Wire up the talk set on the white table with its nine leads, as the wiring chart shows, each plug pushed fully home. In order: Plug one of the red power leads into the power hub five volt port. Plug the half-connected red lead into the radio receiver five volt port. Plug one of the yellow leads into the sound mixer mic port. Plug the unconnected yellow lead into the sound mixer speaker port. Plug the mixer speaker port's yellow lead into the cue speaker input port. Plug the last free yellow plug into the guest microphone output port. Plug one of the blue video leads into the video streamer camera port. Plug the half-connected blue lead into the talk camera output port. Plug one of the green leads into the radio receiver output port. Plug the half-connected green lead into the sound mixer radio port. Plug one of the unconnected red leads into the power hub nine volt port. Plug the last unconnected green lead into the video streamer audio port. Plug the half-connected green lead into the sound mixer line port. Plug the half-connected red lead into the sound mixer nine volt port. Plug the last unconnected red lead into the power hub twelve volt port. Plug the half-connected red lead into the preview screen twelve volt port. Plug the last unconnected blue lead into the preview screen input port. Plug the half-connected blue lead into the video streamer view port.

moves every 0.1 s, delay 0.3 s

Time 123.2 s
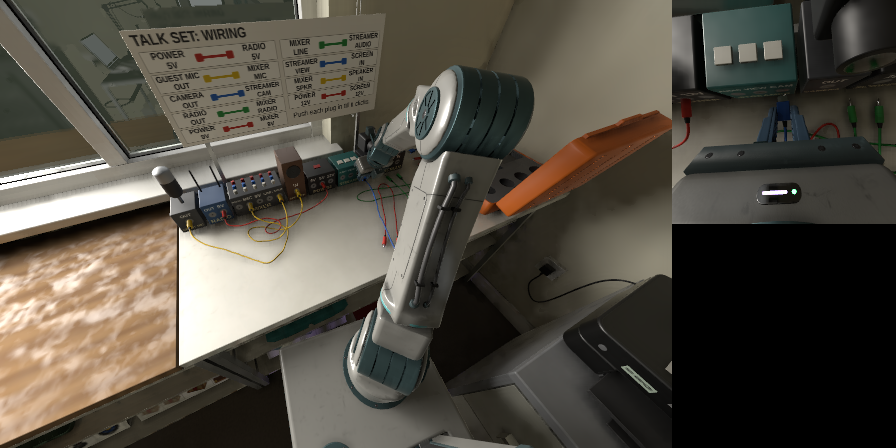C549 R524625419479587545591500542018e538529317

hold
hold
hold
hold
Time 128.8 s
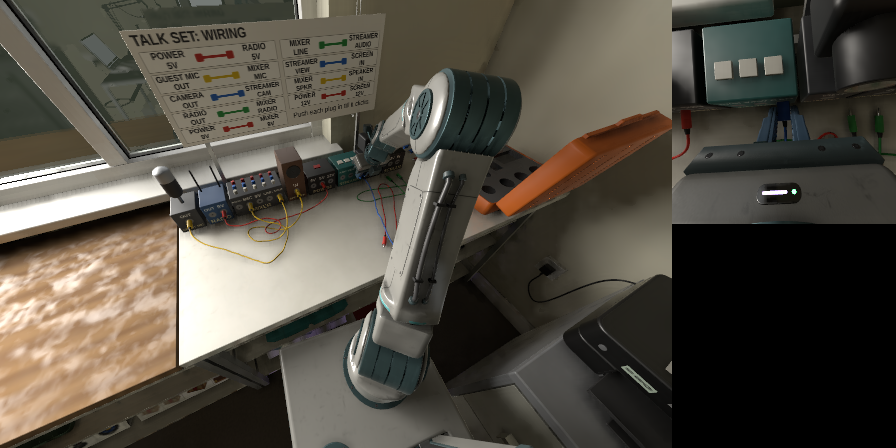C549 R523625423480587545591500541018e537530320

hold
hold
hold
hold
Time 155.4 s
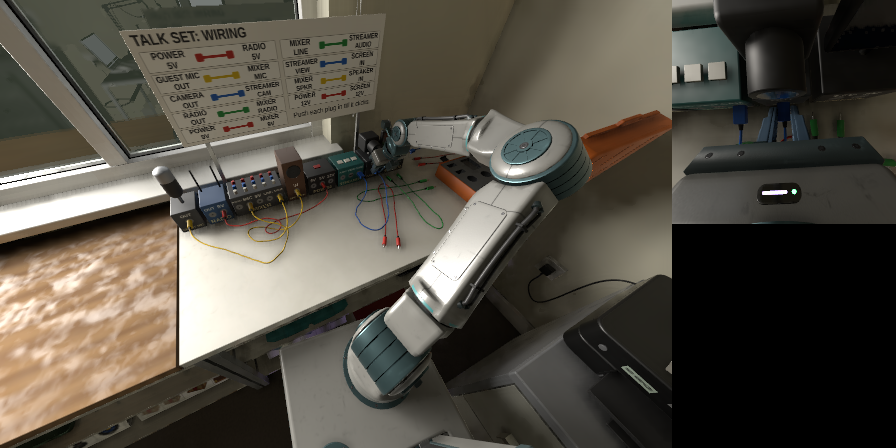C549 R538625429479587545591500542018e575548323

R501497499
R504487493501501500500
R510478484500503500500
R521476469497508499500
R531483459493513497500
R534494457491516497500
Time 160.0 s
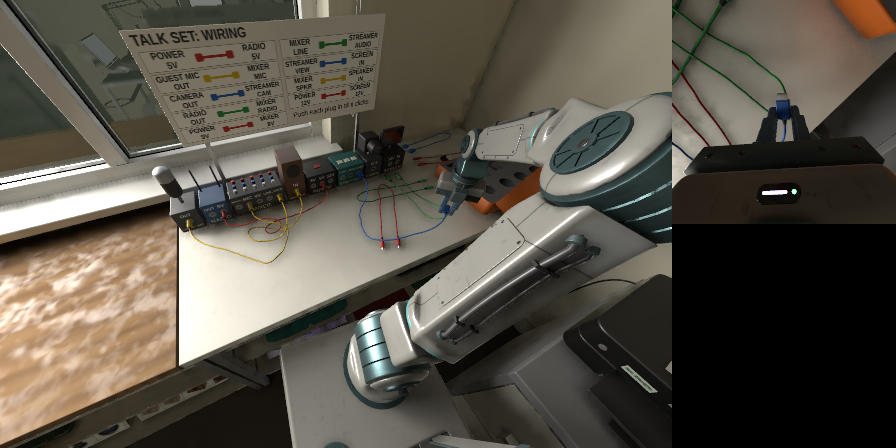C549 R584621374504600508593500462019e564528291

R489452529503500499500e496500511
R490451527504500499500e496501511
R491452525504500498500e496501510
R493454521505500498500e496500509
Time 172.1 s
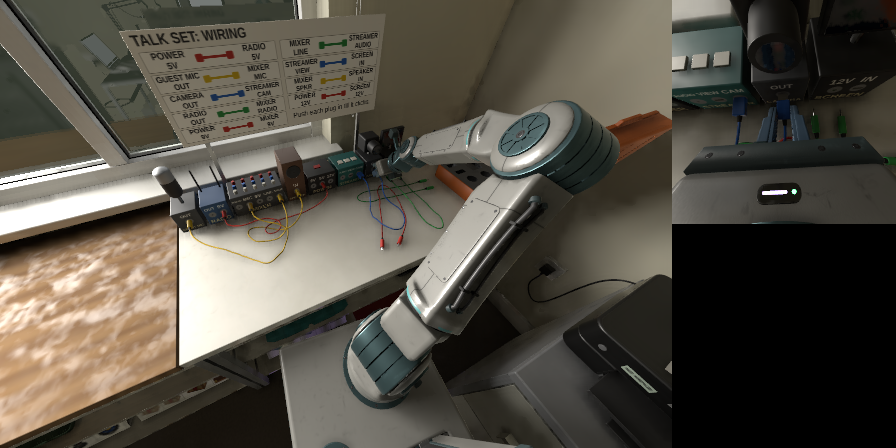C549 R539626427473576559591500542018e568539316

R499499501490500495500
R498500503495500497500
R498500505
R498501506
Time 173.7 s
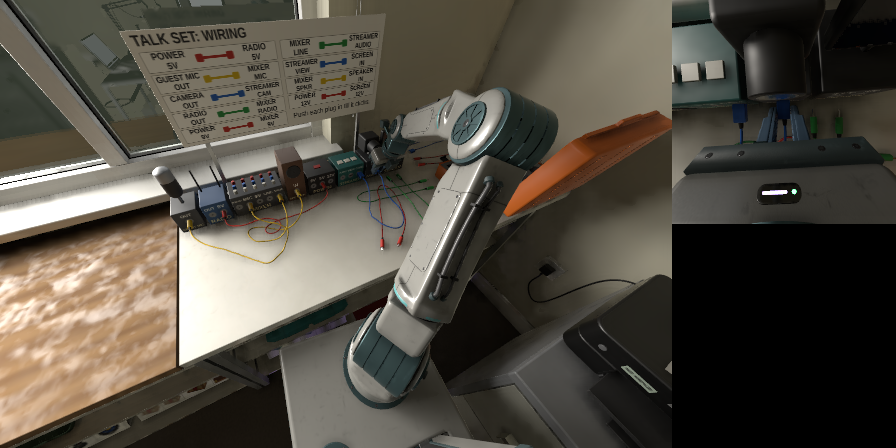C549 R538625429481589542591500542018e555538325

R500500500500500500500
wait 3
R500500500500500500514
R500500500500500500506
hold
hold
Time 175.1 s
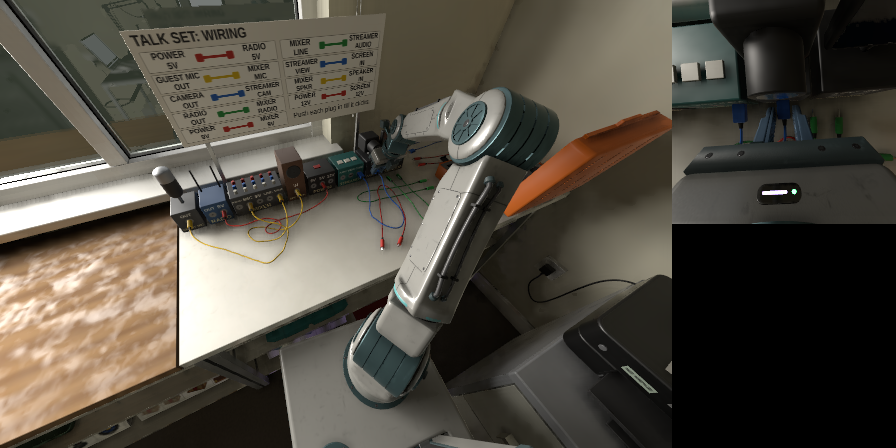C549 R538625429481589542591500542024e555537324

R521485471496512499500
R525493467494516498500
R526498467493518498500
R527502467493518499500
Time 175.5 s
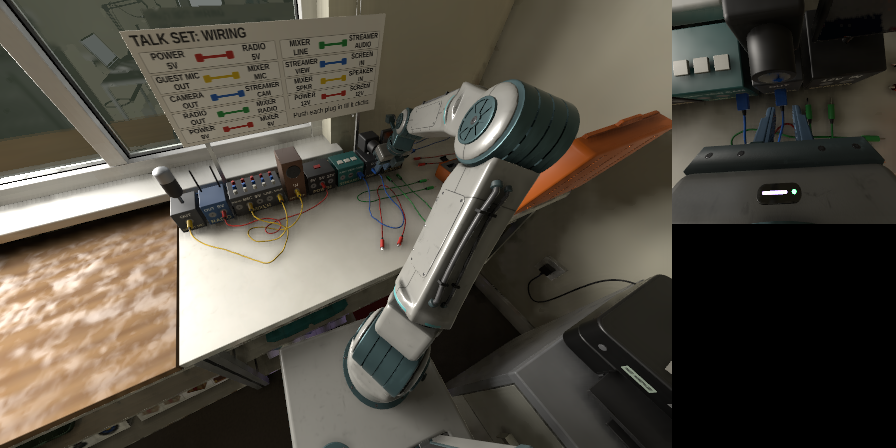C549 R542619423484589542593500537024e554534319

R527502467493518499500
R527501467493518499500
R527501468492518500500
R526502467492519501500
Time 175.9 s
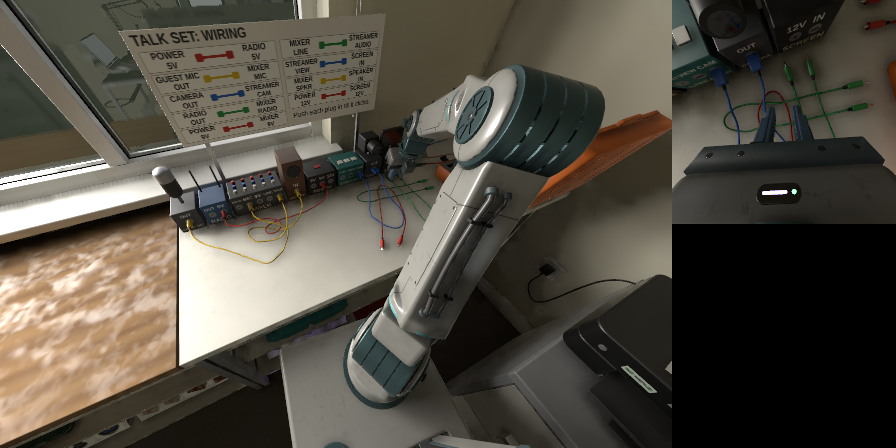C549 R553618409495593536599500512024e547527309

R526502467493519501500
R526502467493518501500
R527501467493518501500
R527502467493518502500
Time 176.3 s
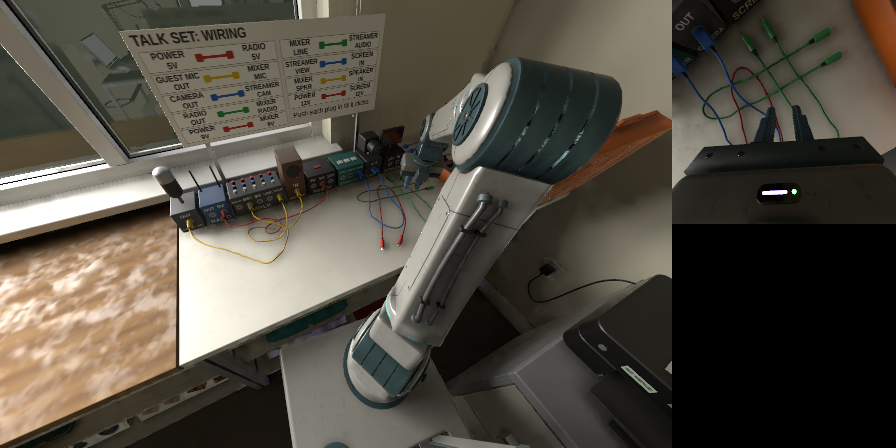C549 R563619396503596527599501486024e543525304

R526501467493518503500
R526501468493518503500
R525502469494517503500
R521502474495514503500
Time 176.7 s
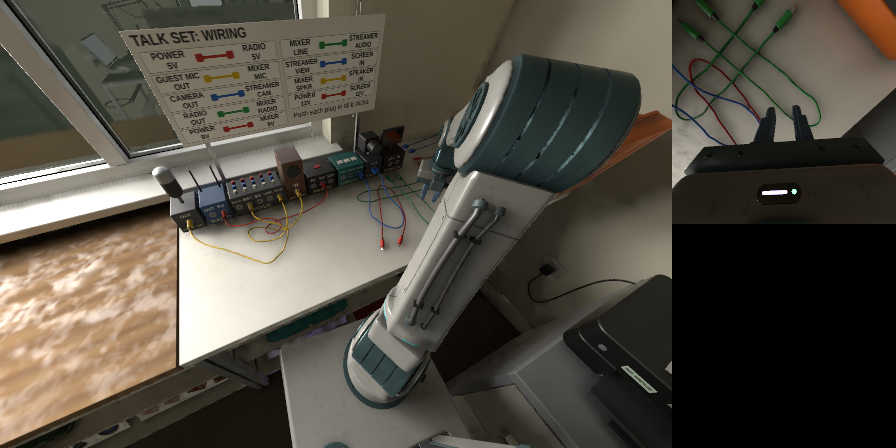C549 R574619382506598517592501461024e542523300

R516501480496511502500
R508500490498506501500
R503500496
hold
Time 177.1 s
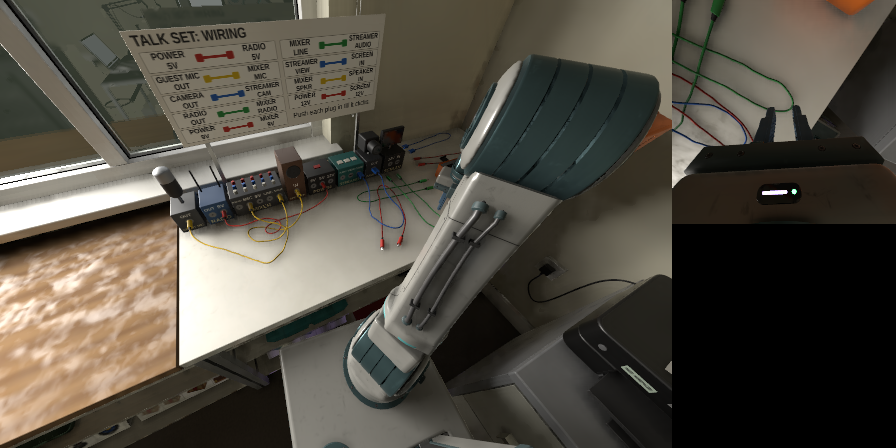C549 R584620371504600508581501442024e543523297

hold
R500511500499496500492
R500523500499492500500e513504506
R500530500499490500500
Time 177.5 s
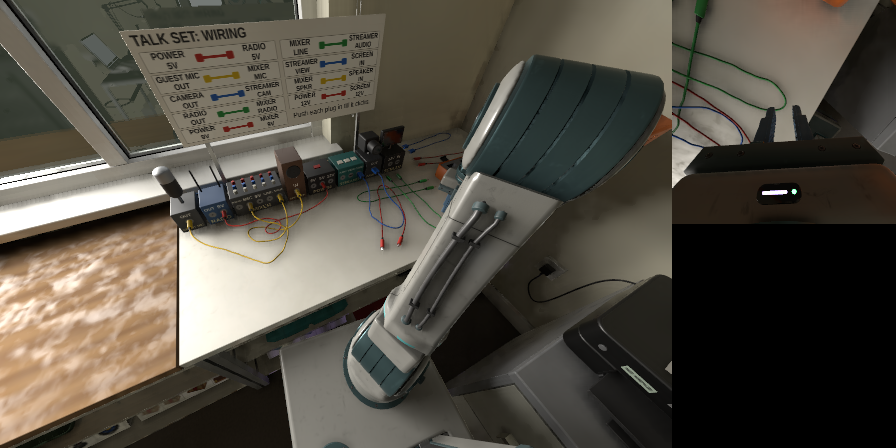C549 R585620369504600507579501439024e543523297

R501527499500491500500
R500523500500494500500
R500518500
R500511500
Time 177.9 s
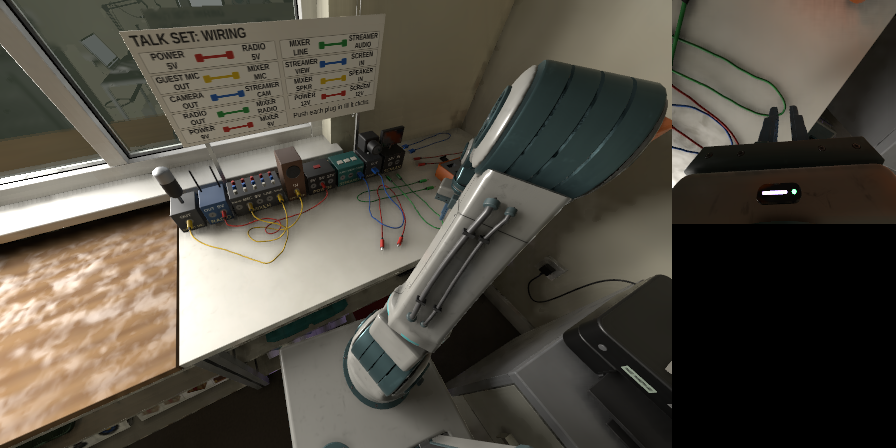C549 R585629369503600506585500447016e547524299

hold
hold
hold
R500500500
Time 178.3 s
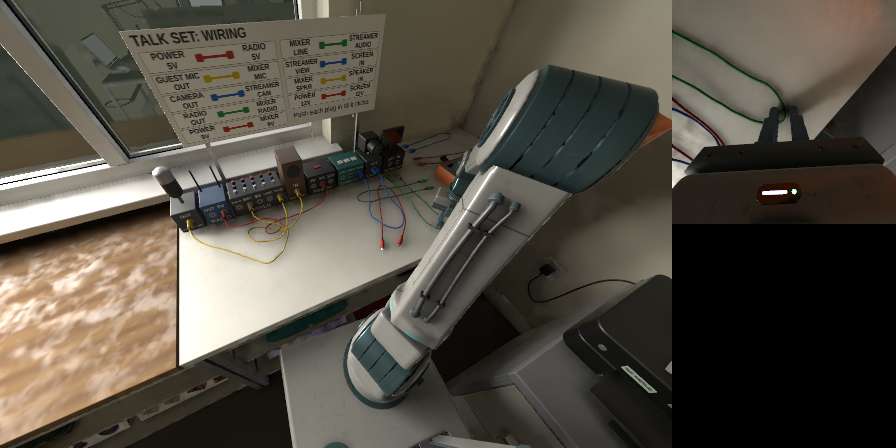C549 R585635369503600506587500450016e550526302

R500501500
hold
hold
R500501500500500500484
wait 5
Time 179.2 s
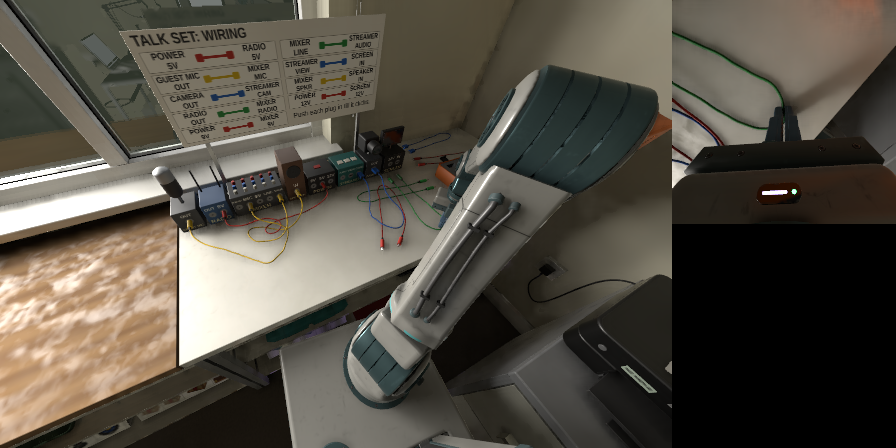C549 R586635369503600506587500450003e550526302

R500494500
R500482501
R497467507
R494457517501500499500
R492452525502500499500
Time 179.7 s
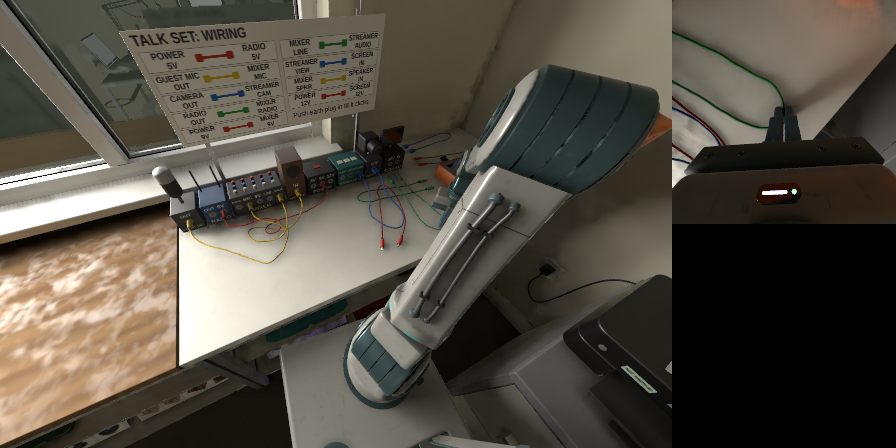C549 R585634369503600506587500450003e550526302

R490451529503500499500
R490452530503500499500
R489453531503500499500
R490452530504500499500
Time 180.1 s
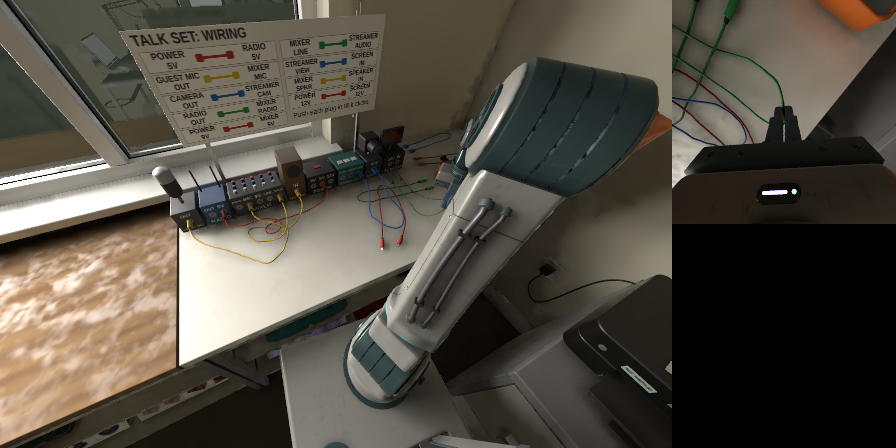C549 R583616376504600508587500450003e545524299

R491451528504500499500
R492452525505500499500
R493455522505500498500
R493456519506500498500
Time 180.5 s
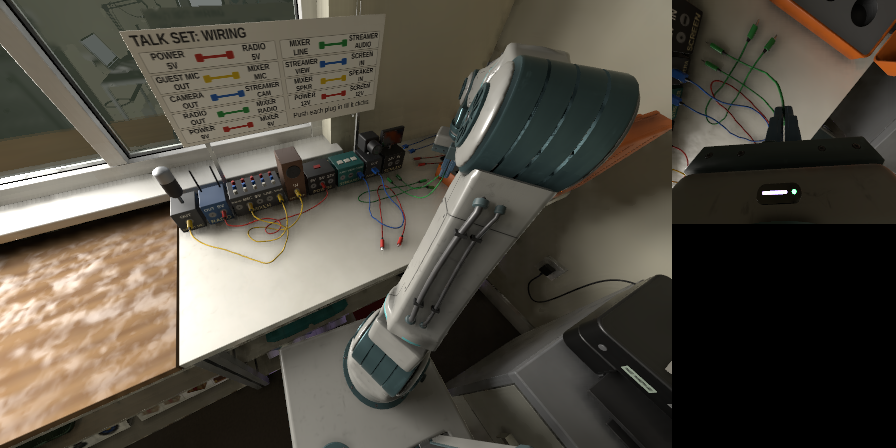C549 R578596388506599513587501450003e543523300

R494457517506500498500
R495457515507500498500
R496456514507500498500
R496455513508501498500e502501501
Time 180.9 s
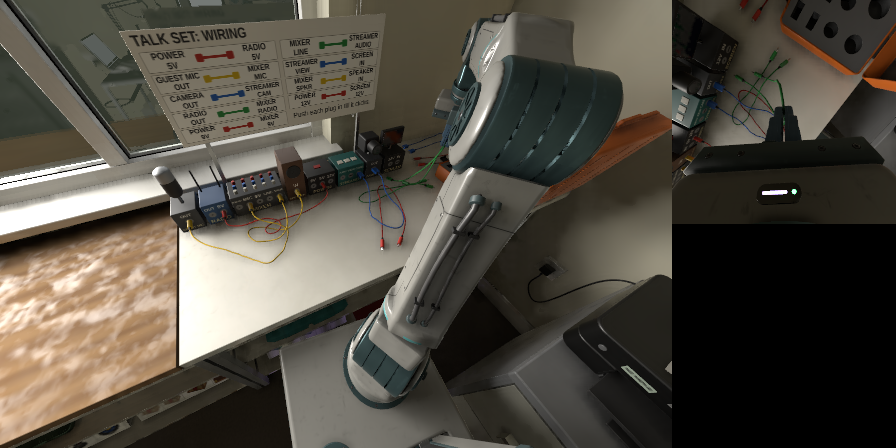C549 R575577396508598520587503450003e542524302

R496456513508501497500
R497460512507500497500
R496465510506500498500
R498476507505500499500
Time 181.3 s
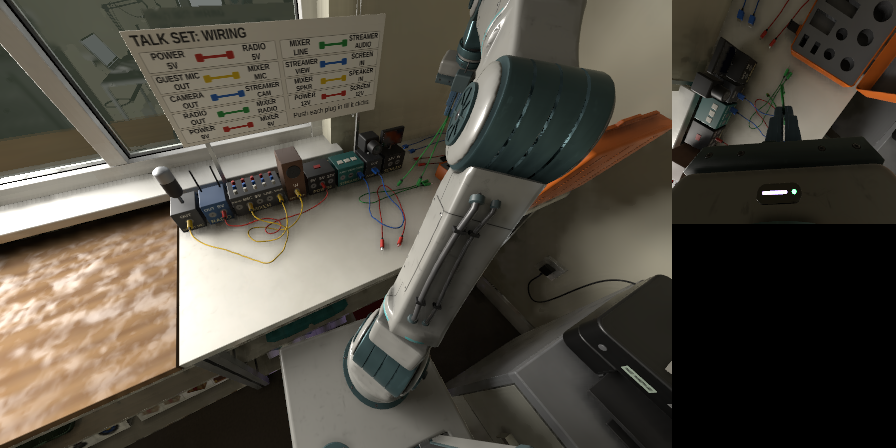C549 R573559402511595530587505450003e541524303

R499489503
hold
hold
hold
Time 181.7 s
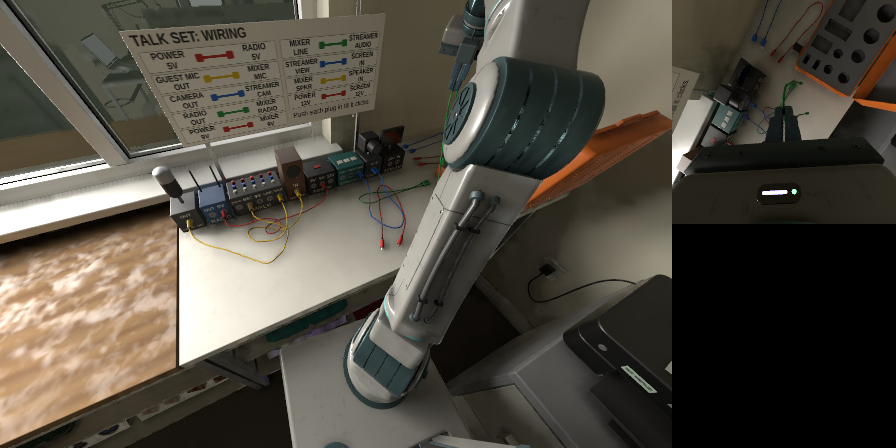C549 R572546405514592537587507451003e542525305

hold
hold
hold
hold
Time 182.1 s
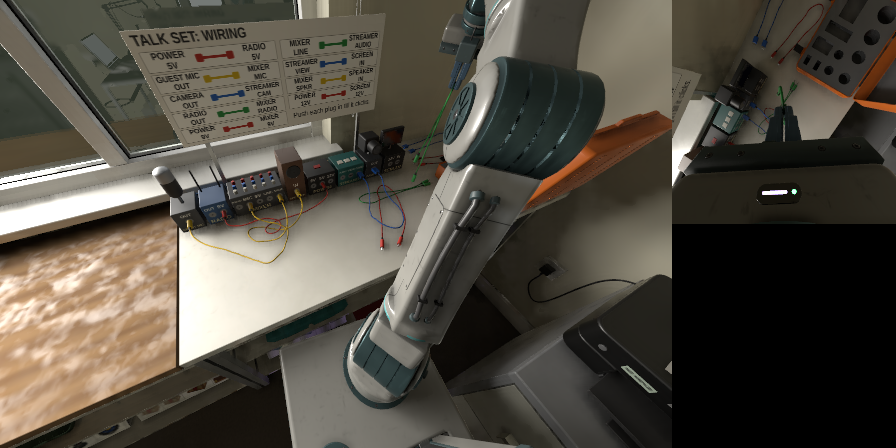C549 R572547405514592537587507451003e542525305

hold
hold
hold
hold
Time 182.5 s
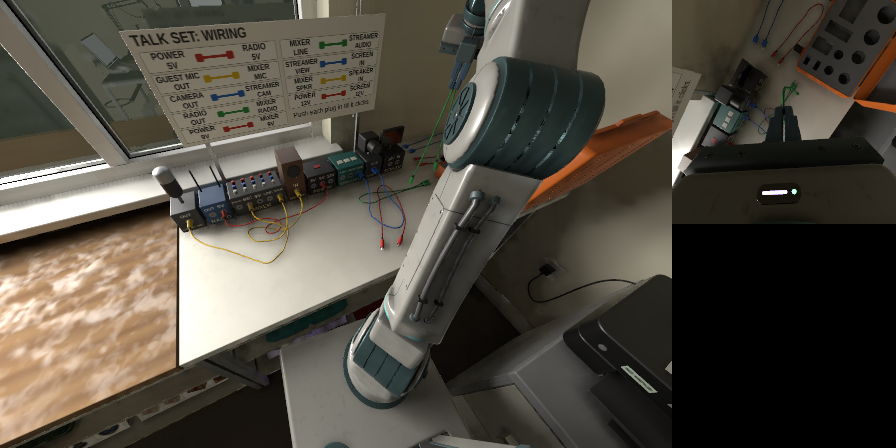C549 R572547405514592537587507451003e542525305

hold
hold
hold
hold
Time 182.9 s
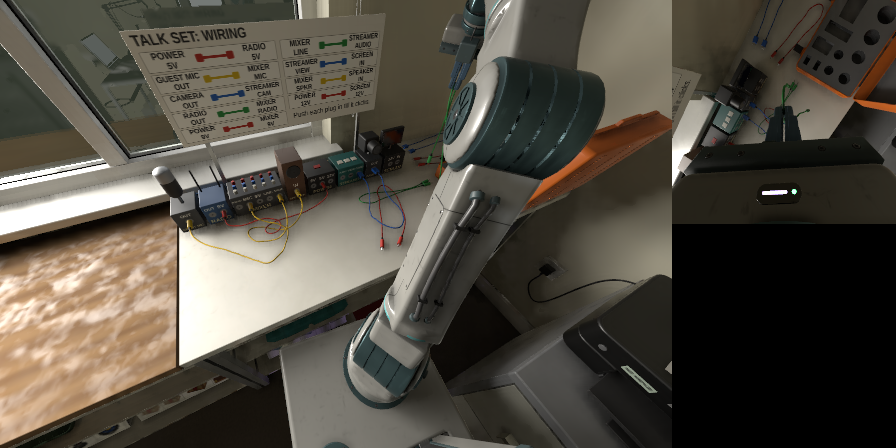C549 R572547405514592537587507451003e542525305

hold
hold
hold
hold
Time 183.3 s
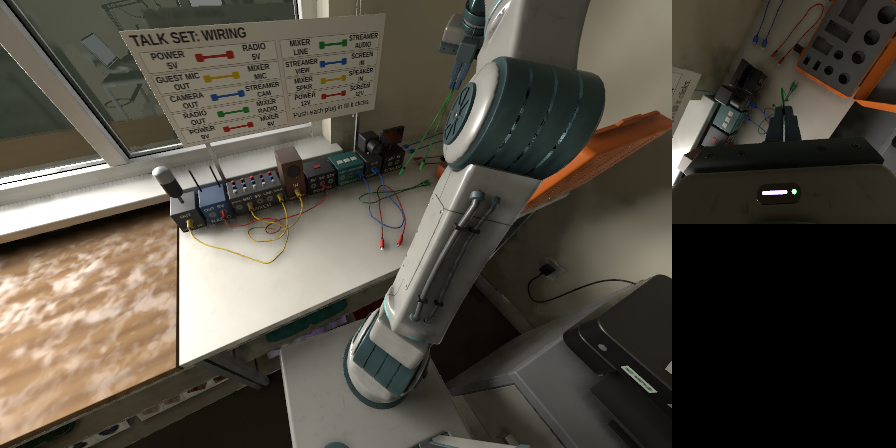C549 R572547405514592537587507451003e542525305

hold
hold
hold
hold
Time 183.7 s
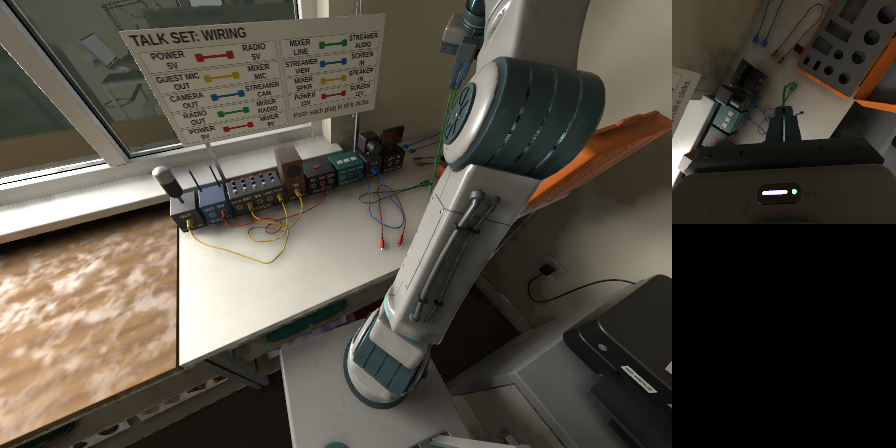C549 R572547405514592537587507451003e542525305

hold
hold
hold
hold
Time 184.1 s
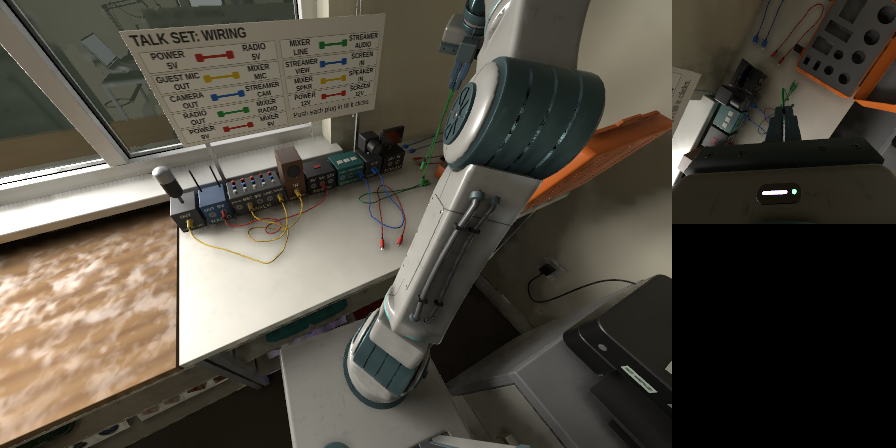C549 R572547405514592537587507451003e542525305

hold
hold
hold
hold
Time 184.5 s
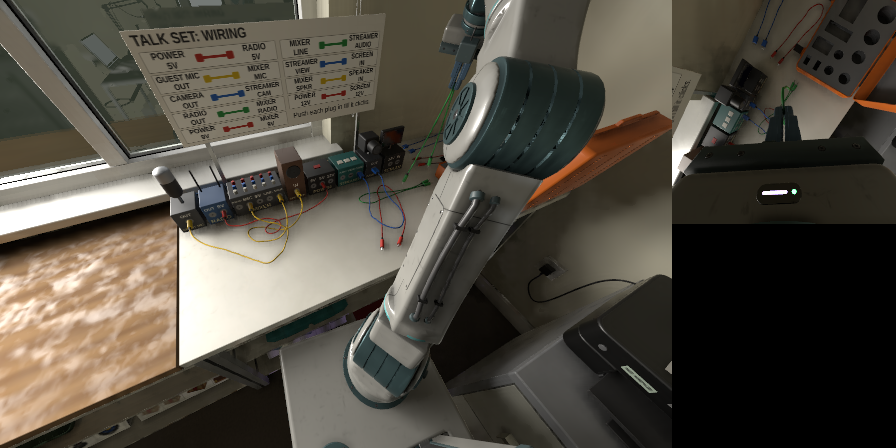C549 R572547405514592537587507451003e542525305

hold
hold
hold
hold
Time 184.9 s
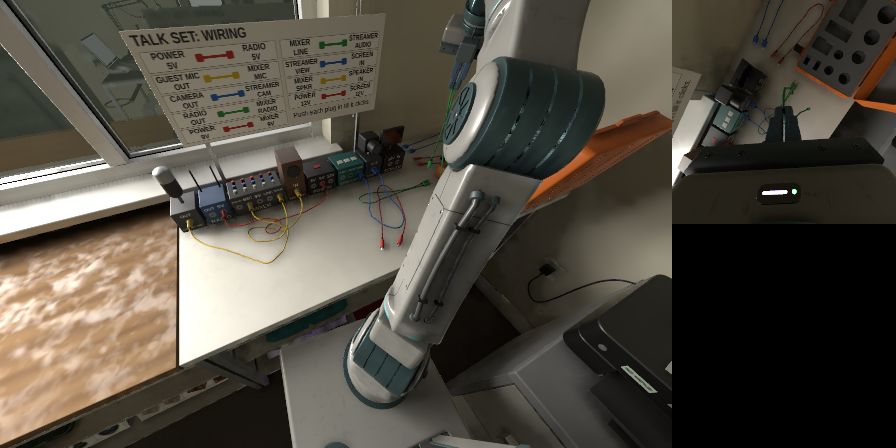C549 R572547405514592537587507451003e542525305

hold
hold
hold
hold
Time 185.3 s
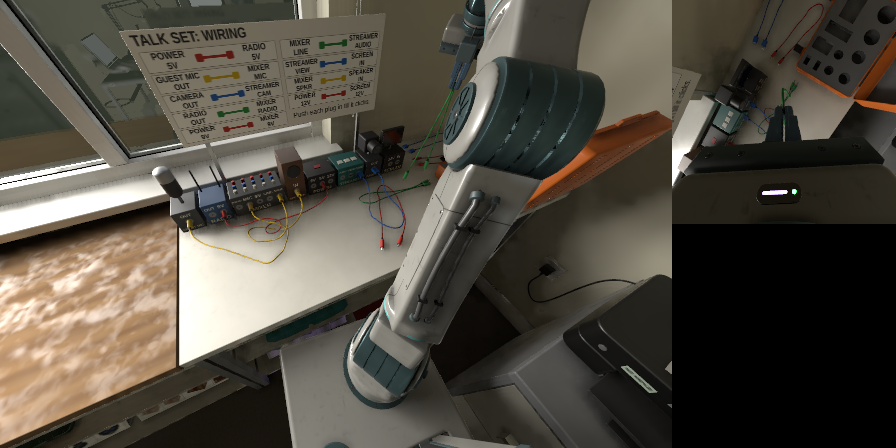C549 R572547405514592537587507451003e542525305

hold
hold
hold
hold
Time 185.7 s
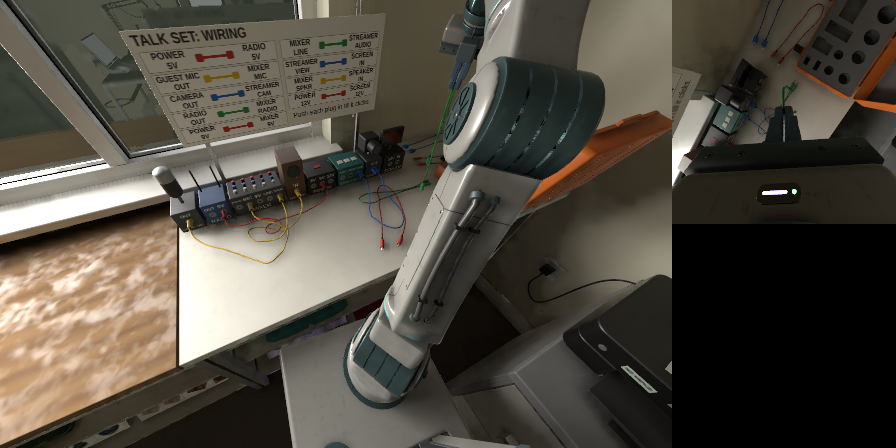C549 R572547405514592537587507451003e542525305

hold
hold
hold
hold
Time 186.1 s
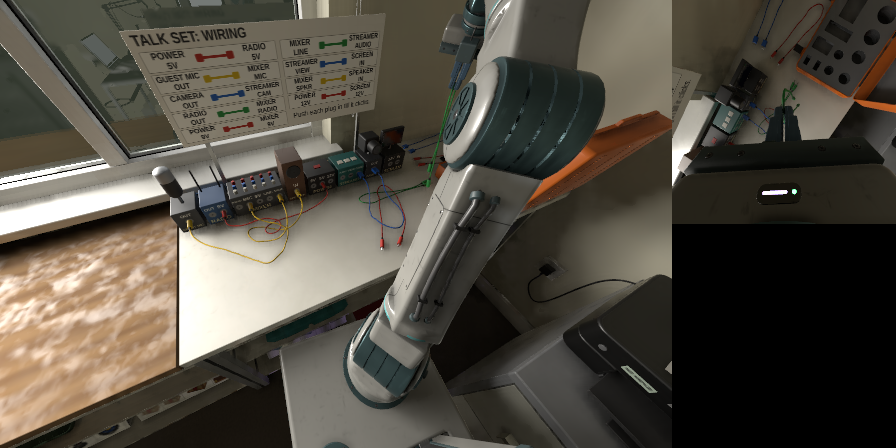C549 R572547405514592537587507451003e542525305

hold
hold
hold
hold
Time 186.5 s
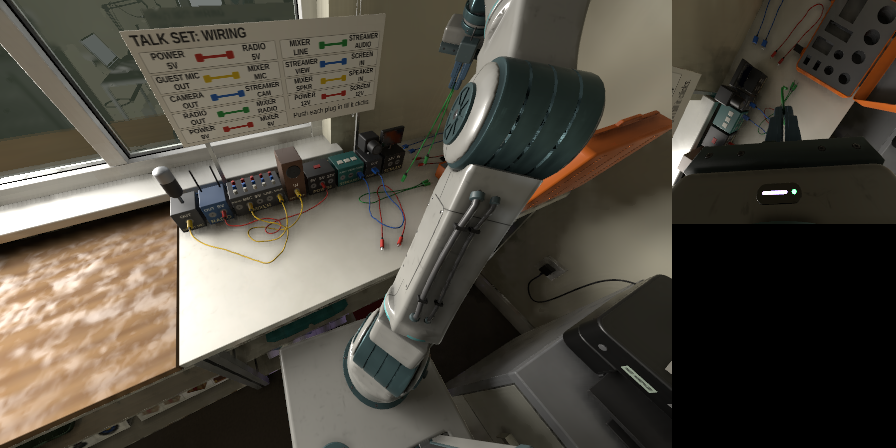C549 R572547405514592537587507451003e542525305

hold
hold
hold
hold
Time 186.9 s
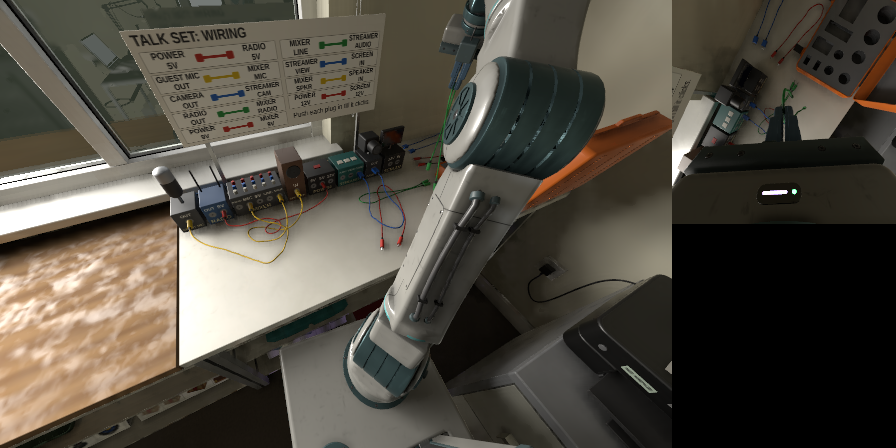C549 R572547405514592537587507451003e542525305

hold
hold
hold
hold
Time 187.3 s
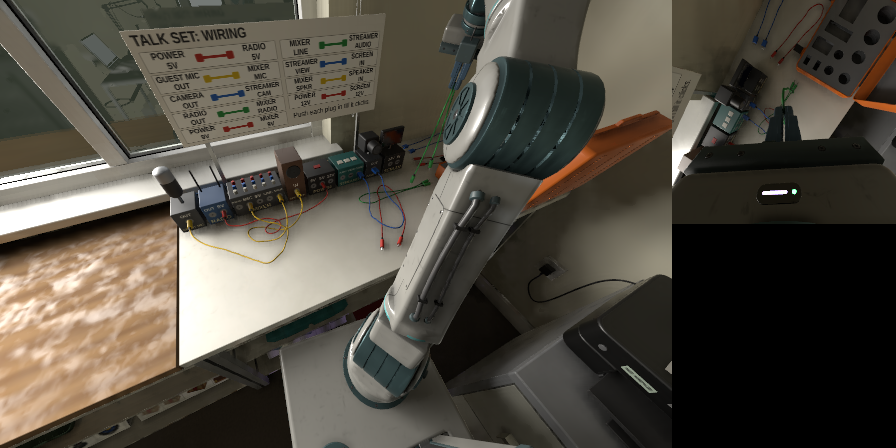C549 R572547405514592537587507451003e542525305

hold
hold
hold
hold
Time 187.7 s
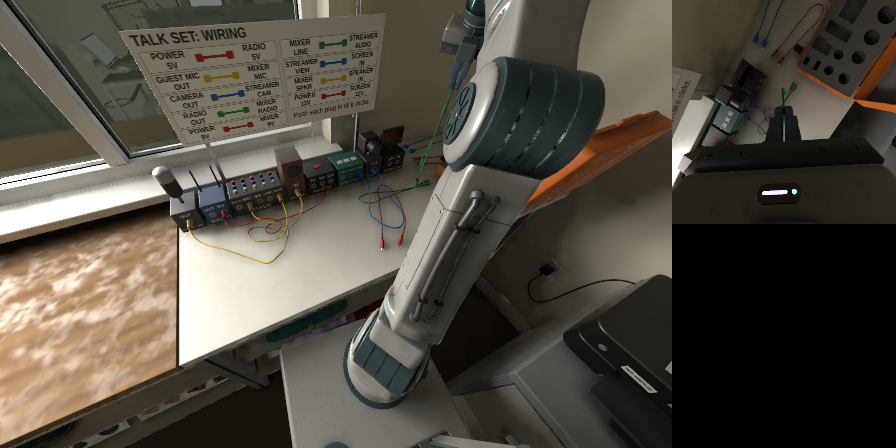C549 R572547405514592537587507451003e542525305

Re495500502
Re491500504
hold
Re491499503
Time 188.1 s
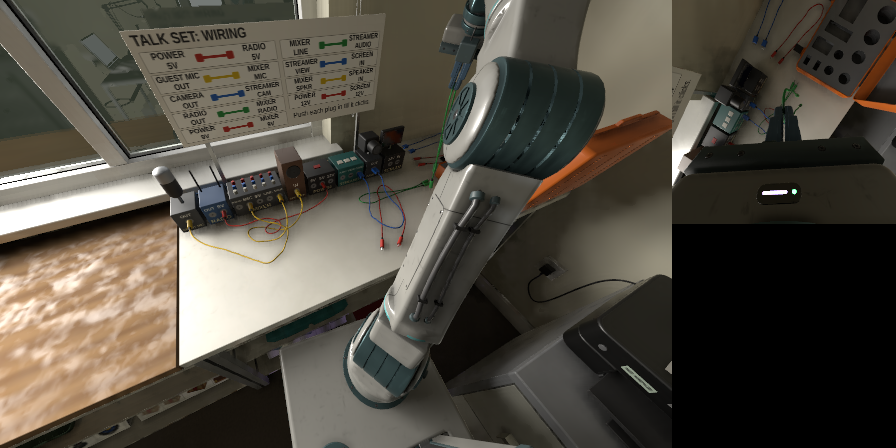C549 R572547405514592537587507451003e542525305

hold
Re490499504
hold
R497500499500499499500e489499501
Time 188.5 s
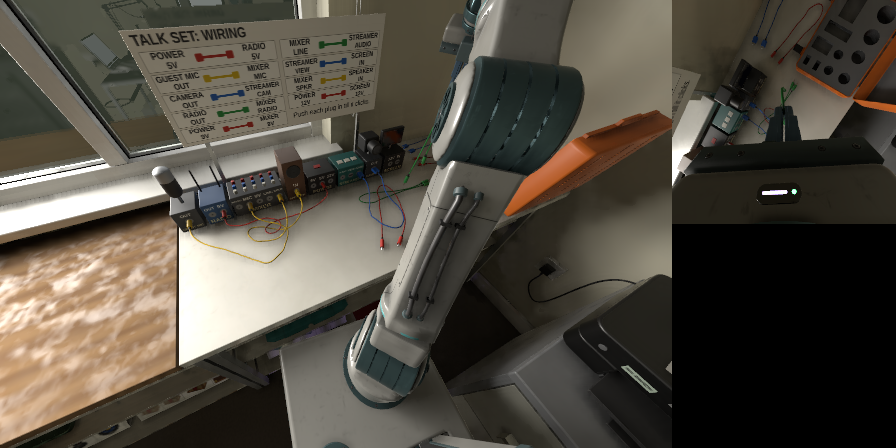C549 R572546405513592537587507451003e538525306

R490500493499496499500e489496492
R479501486499490498500
R469501478498485498500
R463501474498482498500
